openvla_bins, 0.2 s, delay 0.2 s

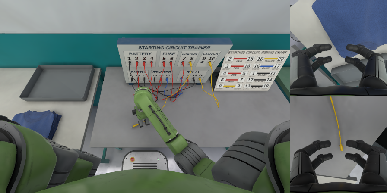R -24 134 732, -6 52 85, 31 82 -48, 33, tips 19 -25 130, 18 25 131, -18 24 130, -18 -24 130. L -642 179 611, 3 44 90, -90 -39 22, 33, tips 18 25 131, 18 -24 131, -18 -24 131, -18 24 131. Base. Head 0 60. Camera 1597, 0 -50 -87

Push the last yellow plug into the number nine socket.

125 133 130 128 128 128 66 128 128 128 128 128 128 128 128 128 128 128 128 128 128 128 128 128 128 66 128 128 128 128 128 128 128 128 128 128 128 128 128 128 128 128 128
